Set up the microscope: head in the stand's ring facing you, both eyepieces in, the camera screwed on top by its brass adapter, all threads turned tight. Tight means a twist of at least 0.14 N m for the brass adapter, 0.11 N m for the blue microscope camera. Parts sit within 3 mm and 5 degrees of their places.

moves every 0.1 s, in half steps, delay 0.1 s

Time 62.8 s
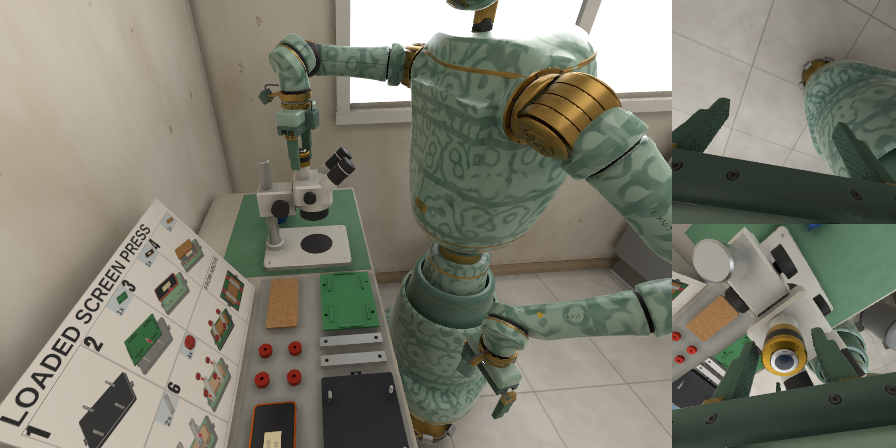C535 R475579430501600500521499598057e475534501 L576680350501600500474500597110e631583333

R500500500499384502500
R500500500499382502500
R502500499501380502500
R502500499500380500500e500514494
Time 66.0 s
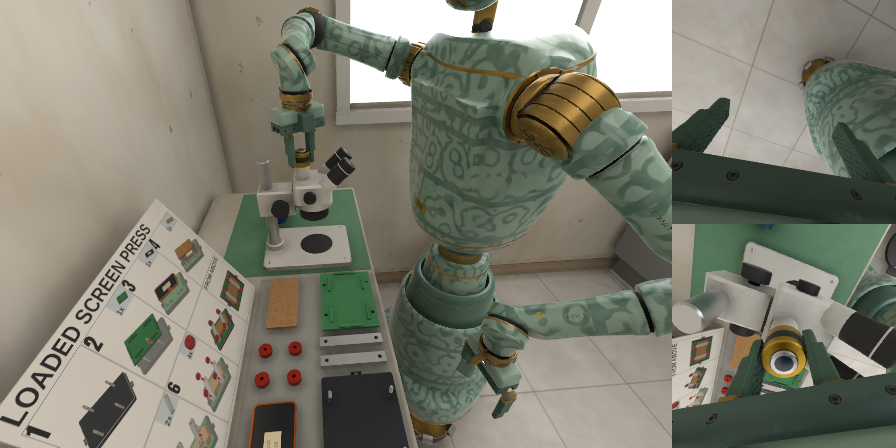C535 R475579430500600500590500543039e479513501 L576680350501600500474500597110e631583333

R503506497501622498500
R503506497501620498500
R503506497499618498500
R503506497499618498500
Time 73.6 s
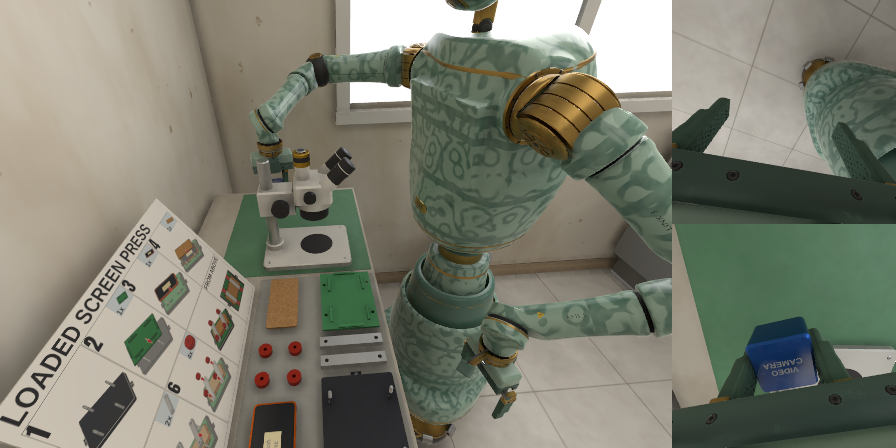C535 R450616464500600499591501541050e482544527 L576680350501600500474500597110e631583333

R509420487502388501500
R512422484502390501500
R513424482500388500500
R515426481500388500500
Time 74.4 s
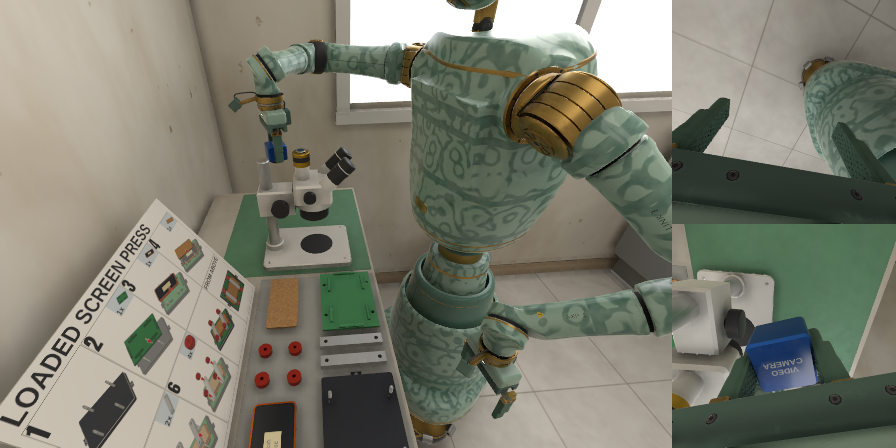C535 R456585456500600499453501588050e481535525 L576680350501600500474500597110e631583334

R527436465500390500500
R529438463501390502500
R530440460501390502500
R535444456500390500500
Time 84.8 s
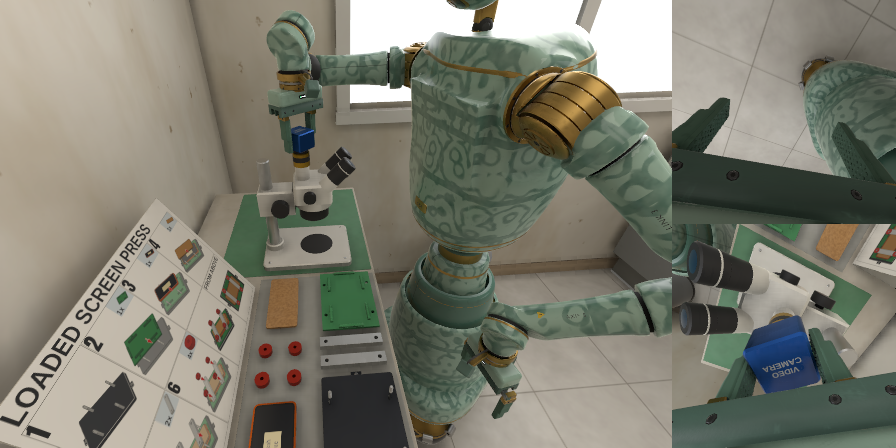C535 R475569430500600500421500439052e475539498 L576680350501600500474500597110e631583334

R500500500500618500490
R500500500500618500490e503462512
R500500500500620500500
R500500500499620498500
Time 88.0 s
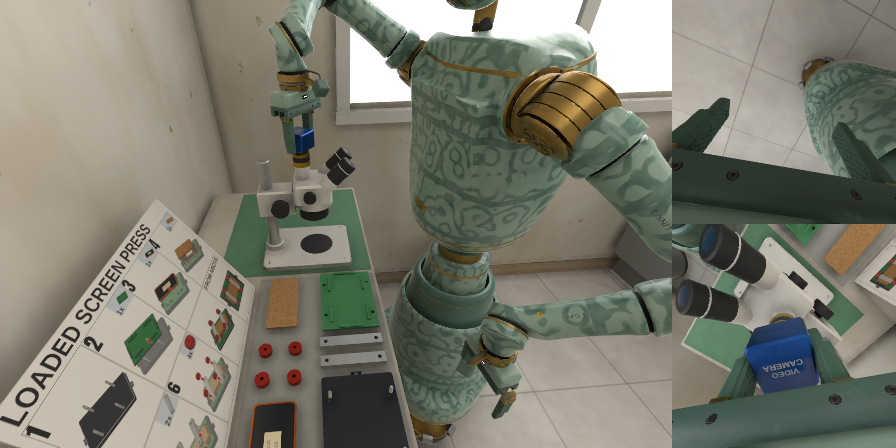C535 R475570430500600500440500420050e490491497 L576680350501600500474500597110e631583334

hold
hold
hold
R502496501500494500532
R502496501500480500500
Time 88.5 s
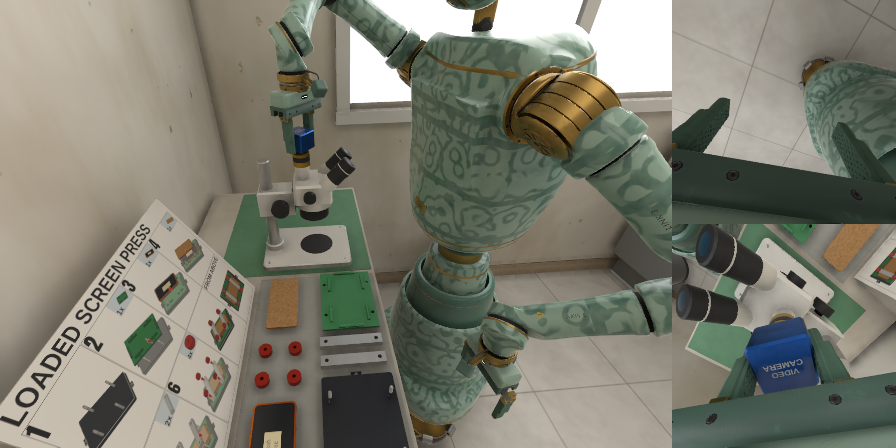C535 R475569430500600500441500420071e490491497 L576680350501600500474500597110e631583334

R502498499500442500500
R500500500500404500500
R498500501500384500500
R500500500500380500500
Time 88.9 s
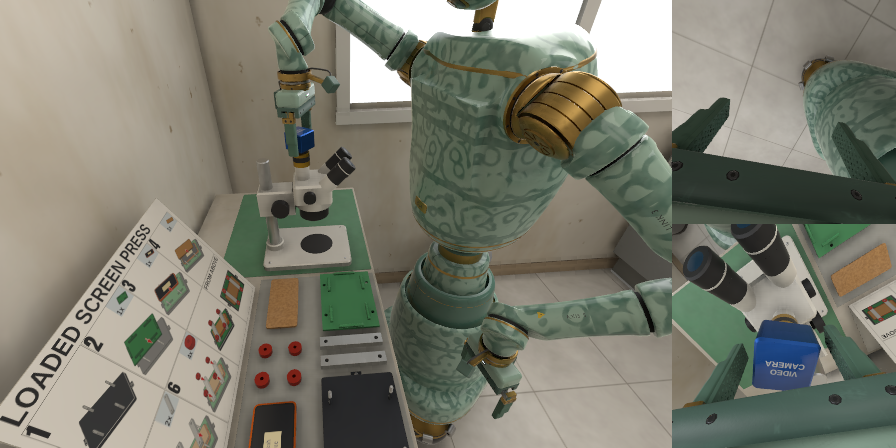C535 R475569430500600500486500401082e487495499 L576680350501600500474500597110e631583334

R500500500499380502500
R500500500499380502500
R501500502501382502500
R501500502500380500500
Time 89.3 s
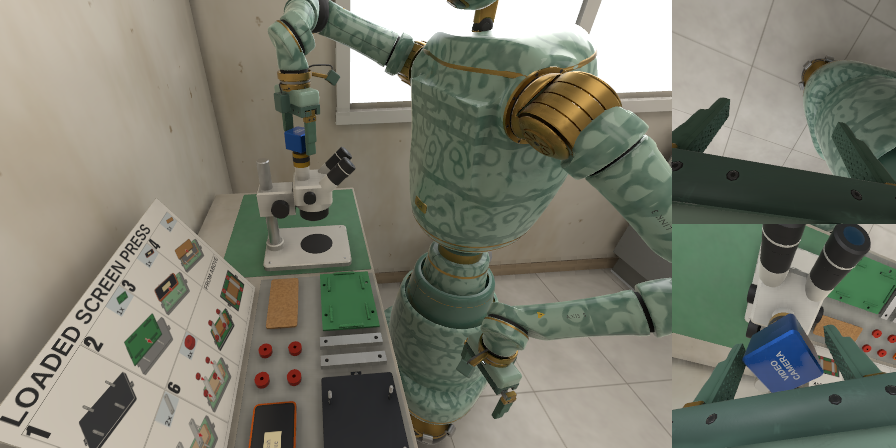C535 R475569430500600499575500434082e481508502 L576680350501600500474500597110e631583334

R500500500500380500500
R500500500501380502500
R500500500501380502500
R500500500501380502500
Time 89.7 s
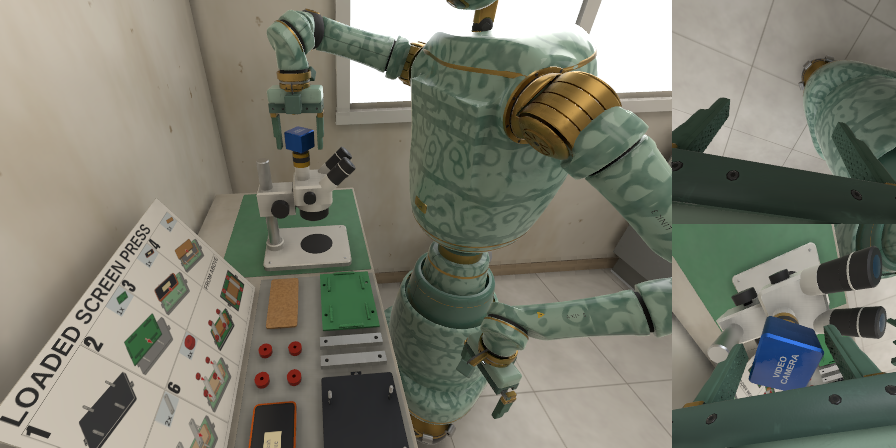C535 R475569430500600499600500505082e478516503 L576680350501600500474500597110e631583334

R500500500501380502500e488552495
R502500501501380502500
R502500501501380502500
R500500500500382500500
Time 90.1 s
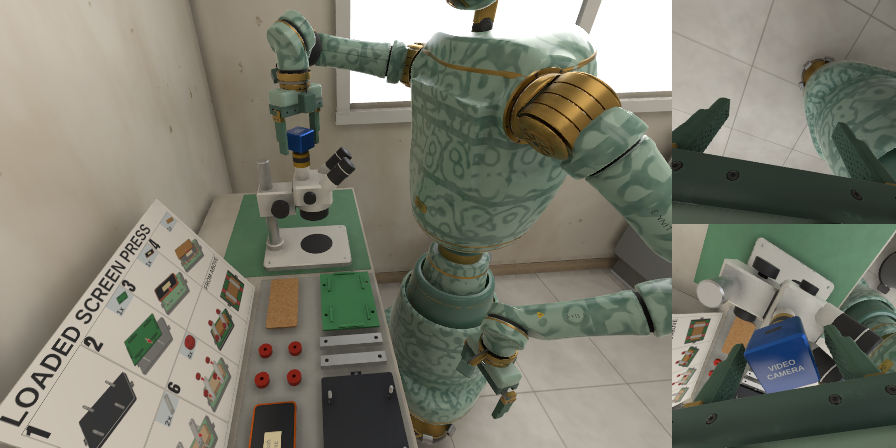C535 R475569430500600500560500580082e476526502 L576680350501600500474500597110e631583334

R500500500500380500500e495550489
R500500500501382502500
R502500499501382502500e498524494
R502500499501380502500e500504500
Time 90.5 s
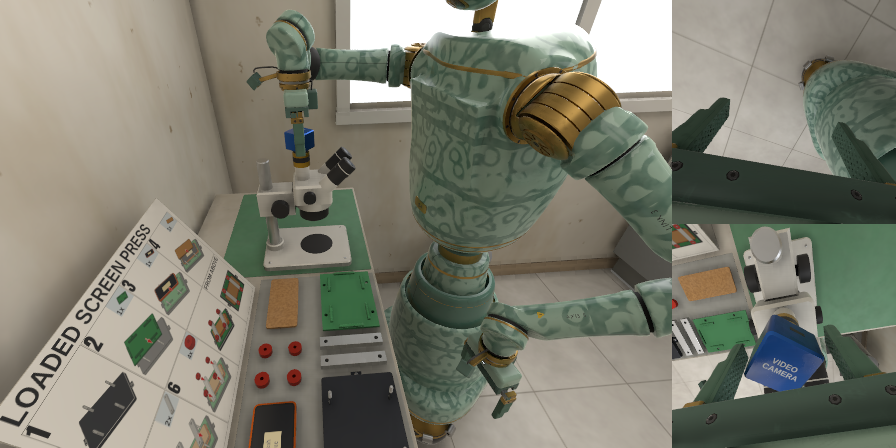C535 R475569430500600500477500597082e475536500 L576680350501600500474500597110e631583334

R501500502500378500500e501500502
R501500502500380500500e501500502
R500500500498382501500e501500502
R500498500499380502500e500500500
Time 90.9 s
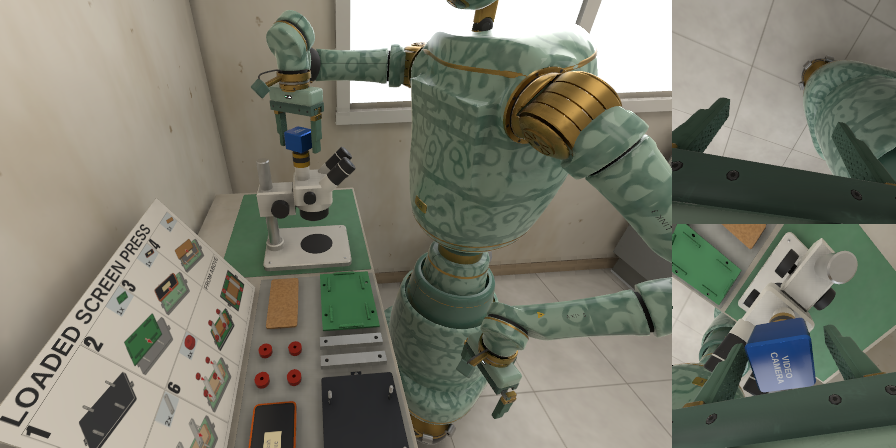C535 R475569430500600500406501533082e475536499 L576680350501600500474500597110e631583334

R500498500499382502500e500500500
R500500500501380502500
R501500502500382500500
R502500501500388500500
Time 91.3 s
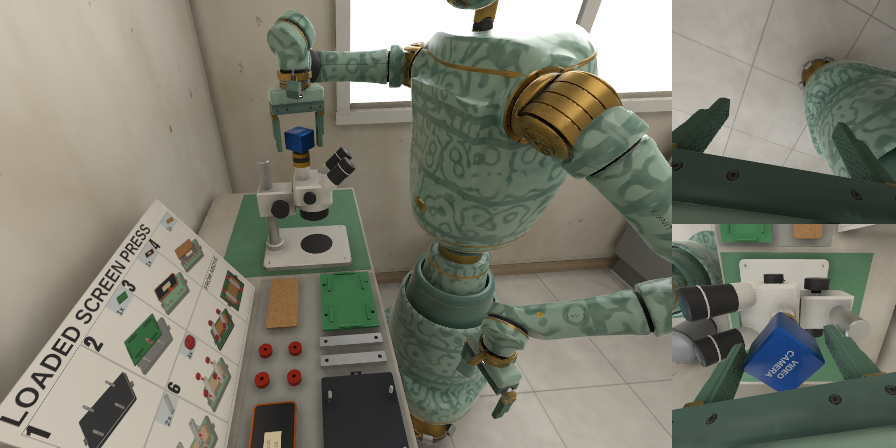C535 R475569430500600500409500459082e475537499 L576680350501600500474500597110e631583334

R500500500500430500500
R500500500501474502500
hold
R502500499500500500500
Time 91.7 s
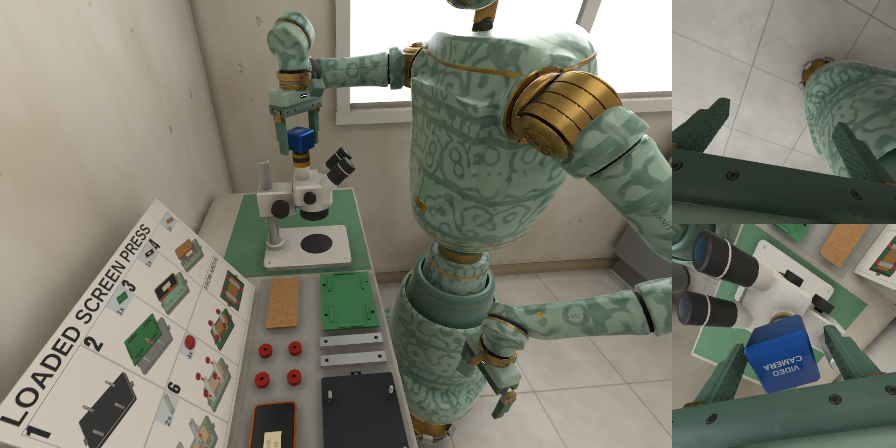C535 R475569430500600499434499424082e475543497 L576680350501600500474500597110e631583334

hold
hold
R501502502500506500460
R501504502500520500460
R500502500500558500460
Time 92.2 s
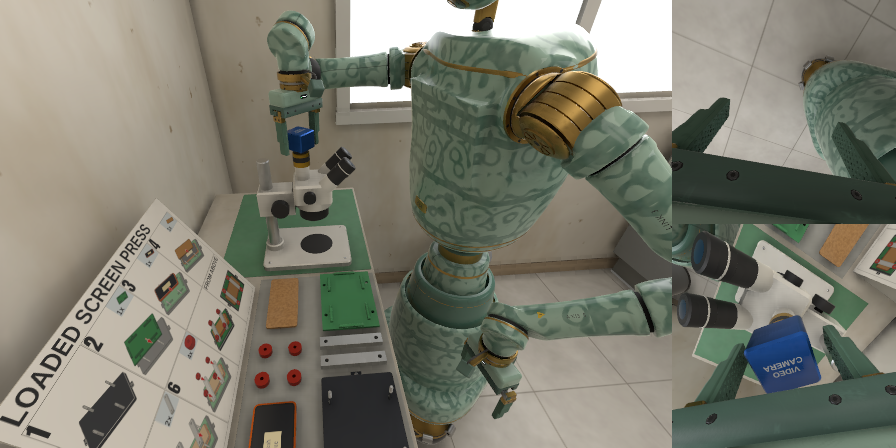C535 R475570430500600499432500427065e475543497 L576680350501600500474500597110e631583334

R502500499499594498460
R500500500500614500490
R500500500500618500490
R500500500500618500490
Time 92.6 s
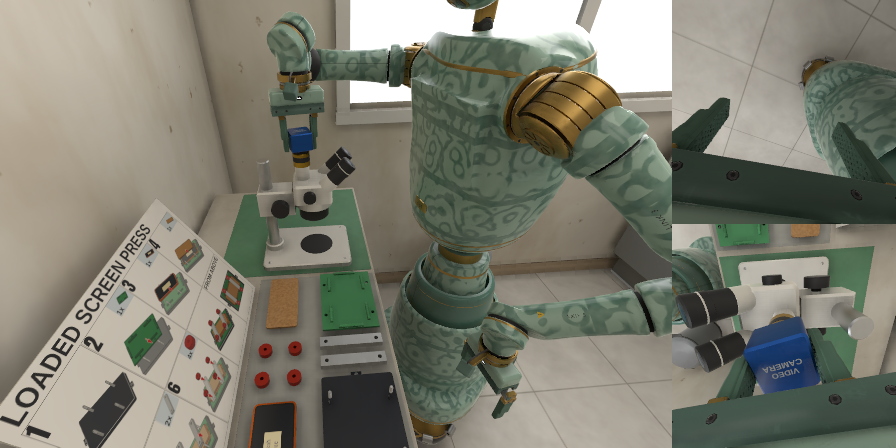C535 R475570430500600500401500486051e475536500 L576680350501600500474500597110e631583334

R500500500499618498500
R500500500499618498500
R500500500499618498500
R500500500499618498500
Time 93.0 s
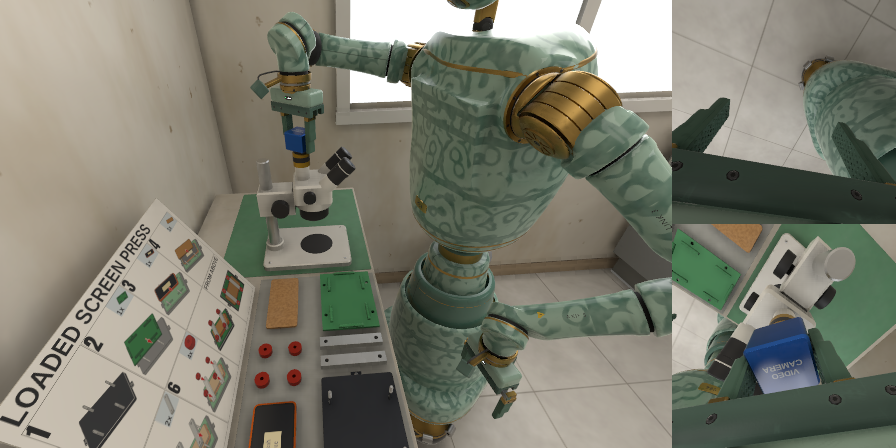C535 R475570430500600499433500575051e477523502 L576680350501600500474500597110e631583334

R500500500499618498500
R500500500499618498500
R502500499499616498500
R502500499499618498500
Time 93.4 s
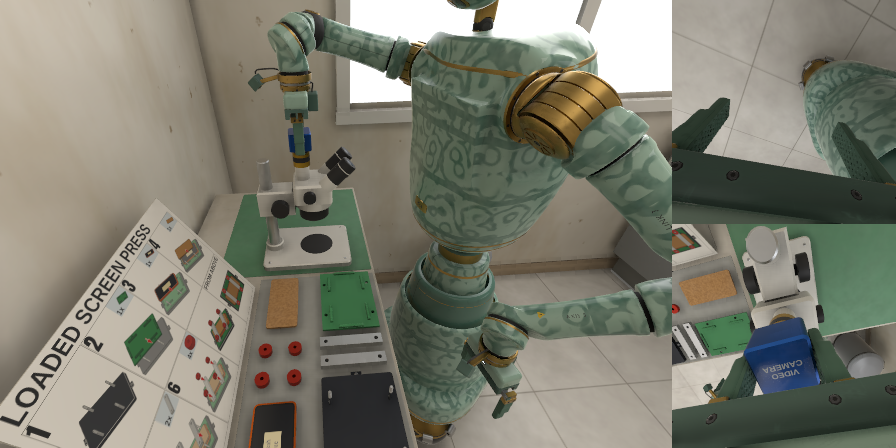C535 R475570430500600499514501599051e479514503 L576680350501600500474500597110e631583334

R502500499499616498500
R501500502502616499500
R501500502502618499500
R502500501500618500500
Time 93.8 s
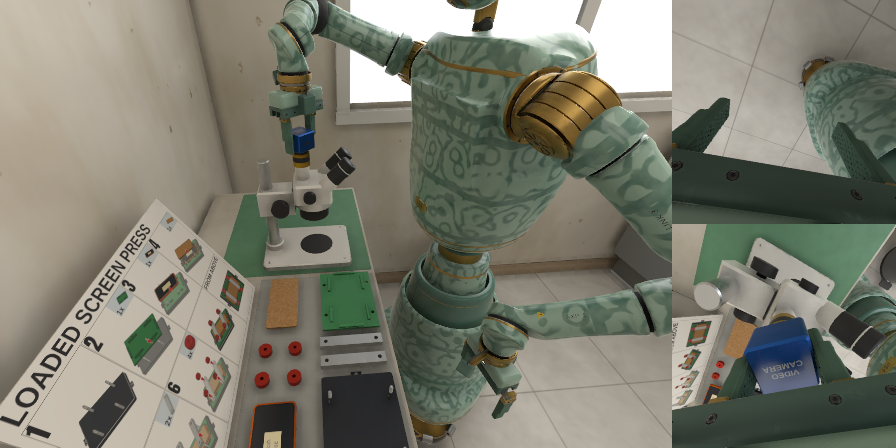C535 R475570430500600500578500562050e482507502 L576680350501600500474500597110e631583334

R502500499499618498500
R502500501501618498500
R502500501501618498500
R502500501499616498500e521466486
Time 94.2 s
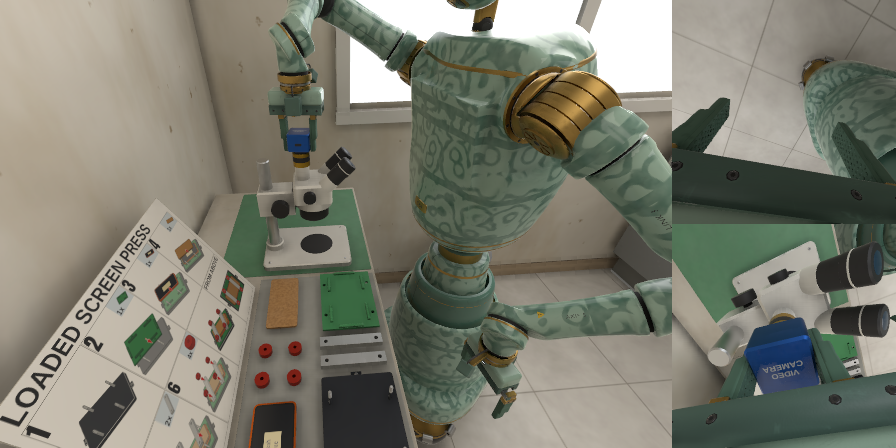C535 R475570430500600500595500470050e487495499 L576680350501600500474500597110e631583334

R502500501499618498500e510484493
R502500501499618498500e503496497
R502500501499618498500e498504501
R502500499499618498500e498502501
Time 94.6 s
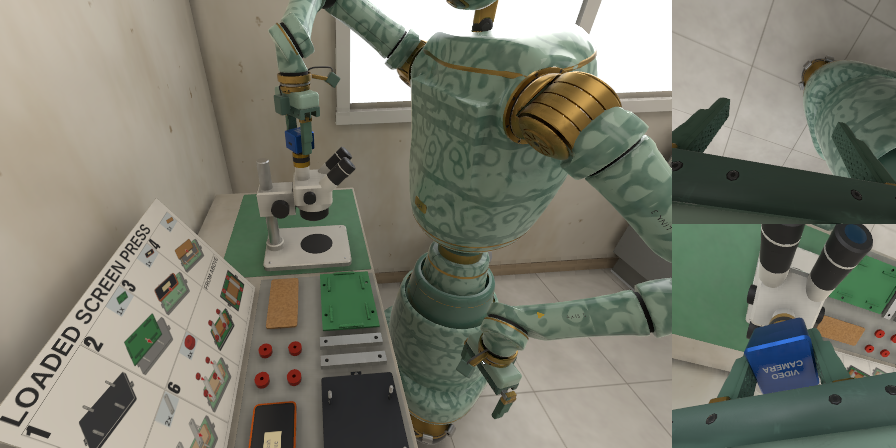C535 R475570430500600500549500413050e489492498 L576680350501600500474500597110e631583334

R502500499499614498500e497504503
R502500499500594500500e500500500
R502500499500570500500e501500502
R502500499500550500500e499502502
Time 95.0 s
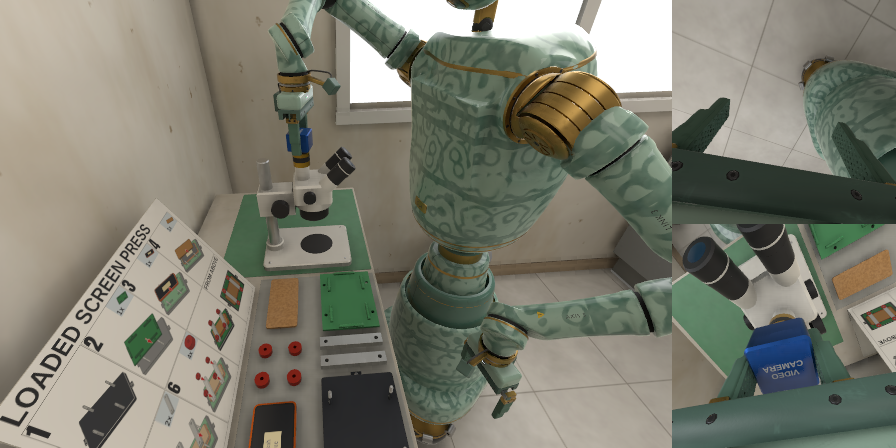C535 R475570430500600500471500404050e489492497 L576680350501600500474500597110e631583334

R502500499500536500500
R502500499499528498500
R502500499500522500500
R502500499500514500500
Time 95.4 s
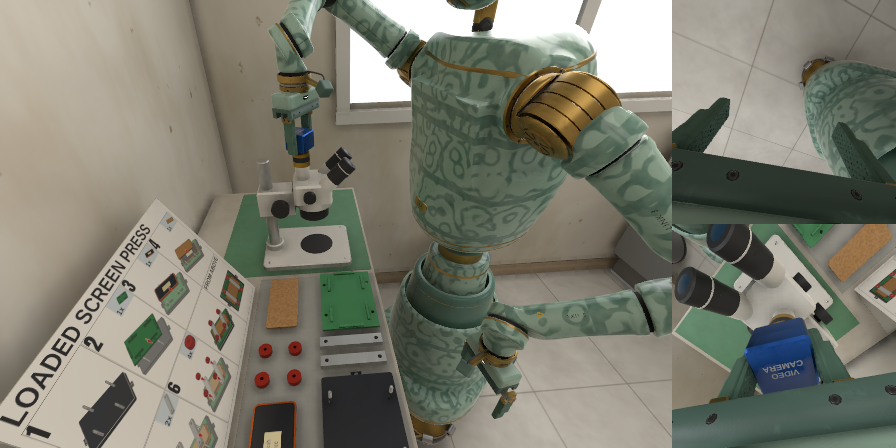C535 R475570430500600500452500412050e489492497 L576680350501600500474500597110e631583334

R502500499499508498500
R502500499500506500500
hold
R502500499499504498500
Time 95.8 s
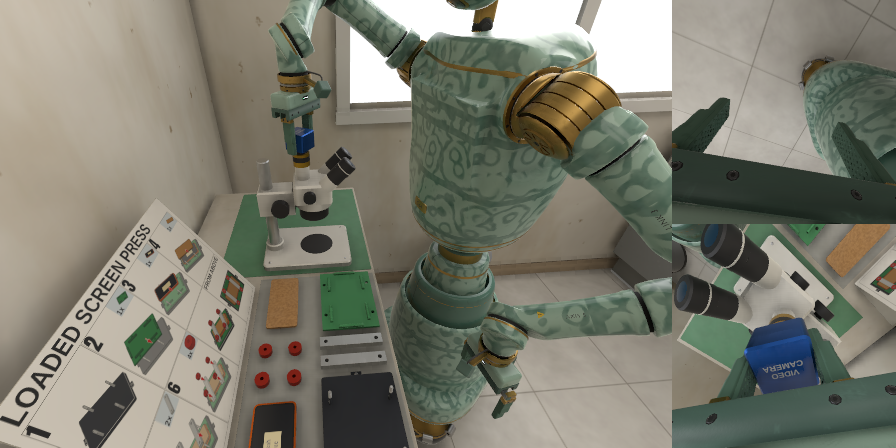C535 R475570430500600500447500415050e490491497 L576680350501600500474500597110e631583334

R502500499500506500500
hold
hold
R502500499500500500540
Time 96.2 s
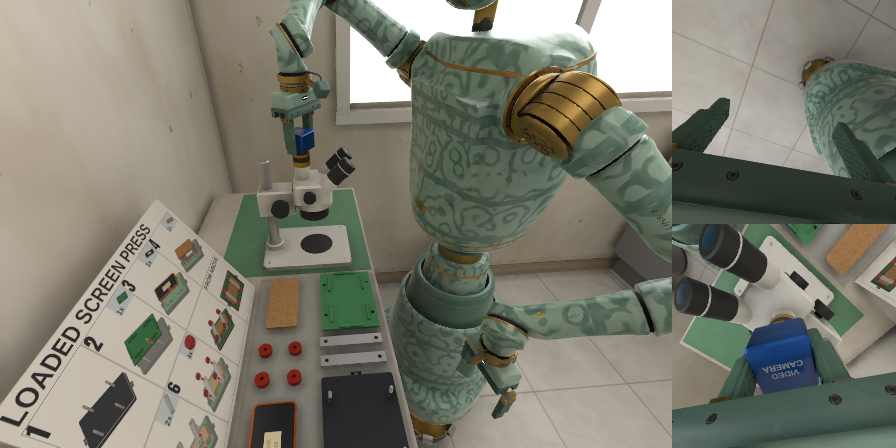C535 R475570430500600500445500417050e490491497 L576680350501600500474500597110e631583334

R502500499500500500540
R502500499500500500540
R500500500500500500530
hold
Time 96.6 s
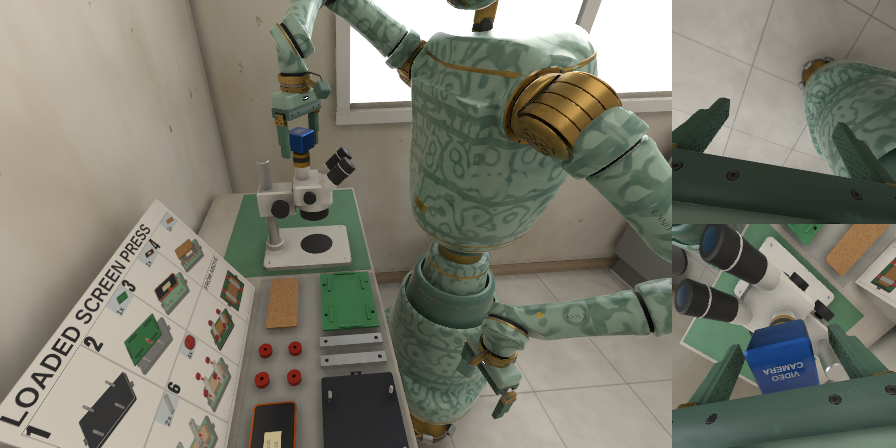C535 R475570430500600500445500417104e490491496 L576680350501600500474500597110e631583334

hold
R502494501
R502472501
R501446502
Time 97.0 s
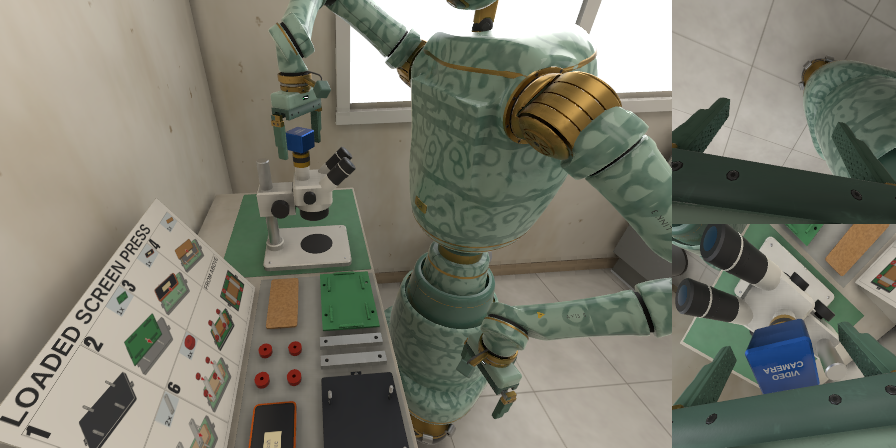C535 R475569430500600500445500417110e490491497 L576680350501600500474500597110e631583334

R503422503e514484519
R511410509e517482524
R526416526e531470535
R543428540
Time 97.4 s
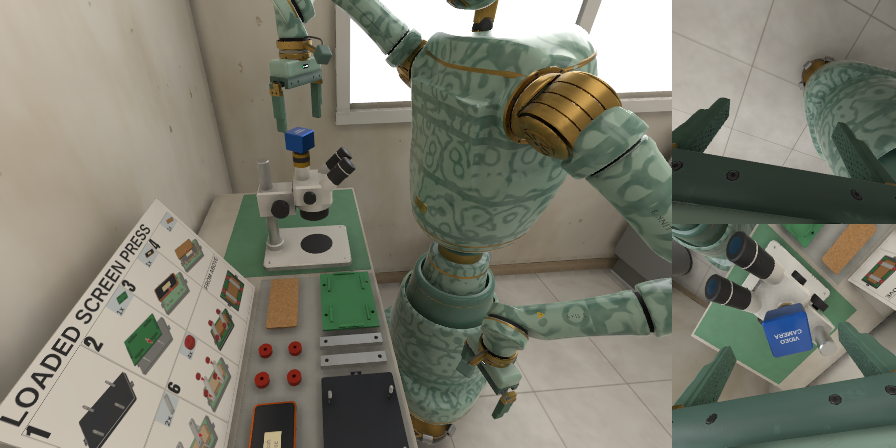C535 R478551433500600499445499417110e496485502 L576680350501600500474500597110e631583334

R548452542
R540474538
R523490522
hold
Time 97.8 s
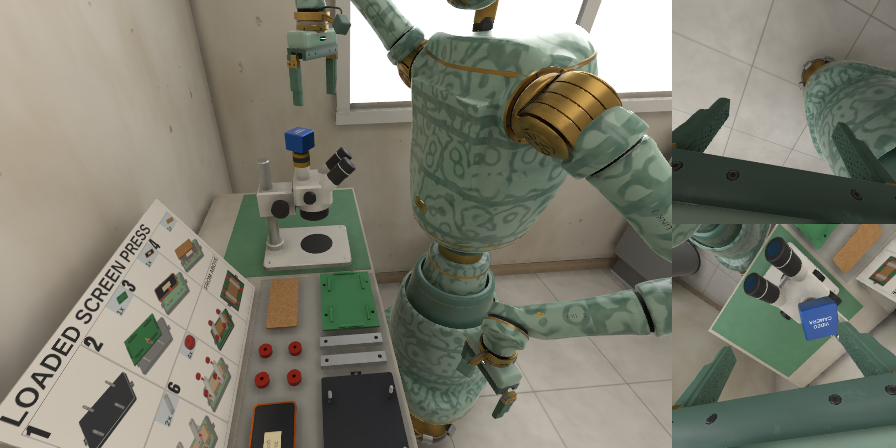C535 R485544440500600499445499417110e501481509 L576680350501600500474500597110e631583334

hold
hold
hold
hold
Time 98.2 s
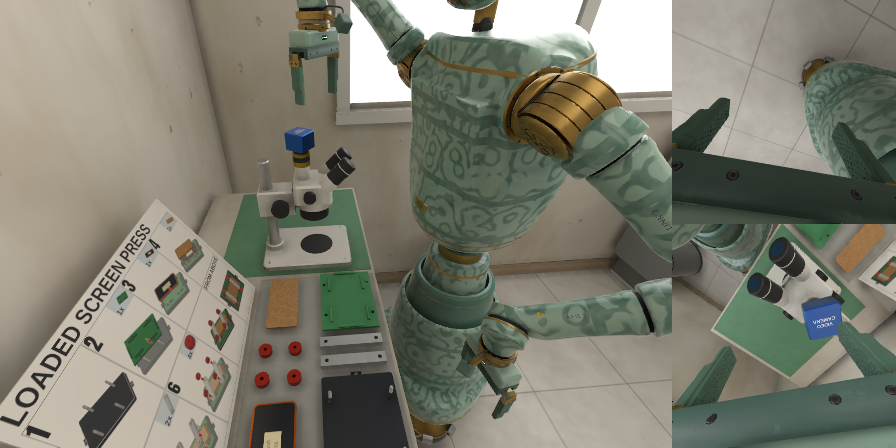C535 R486544440500600500445500417110e502481510 L576680350501600500474500597110e631583334

hold
hold
hold
hold
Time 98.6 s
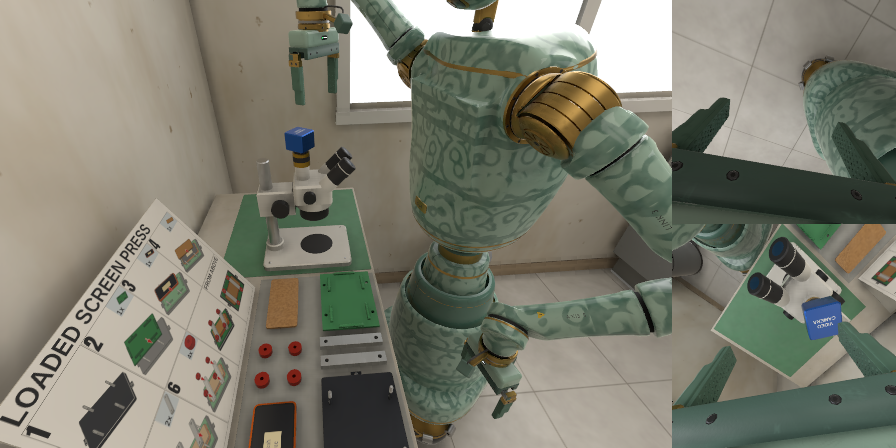C535 R486544440500600500445500417110e502481510 L576680350501600500474500597110e631583334

hold
hold
hold
hold
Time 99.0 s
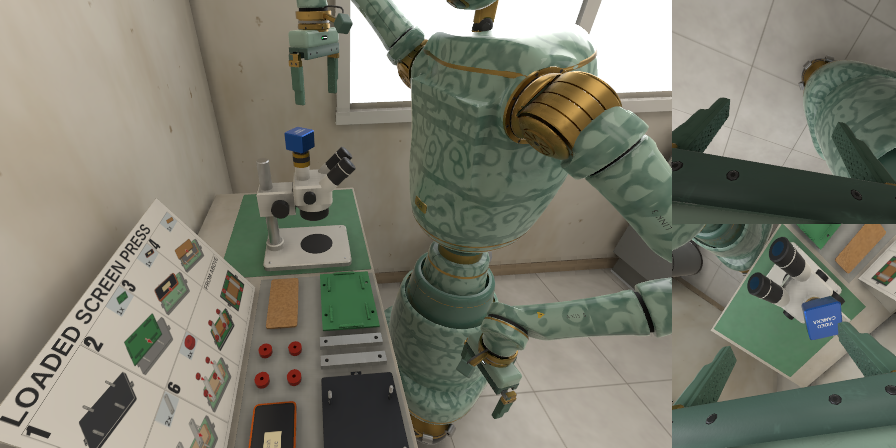C535 R486544440500600500445500417110e502481510 L576680350501600500474500597110e631583334

done
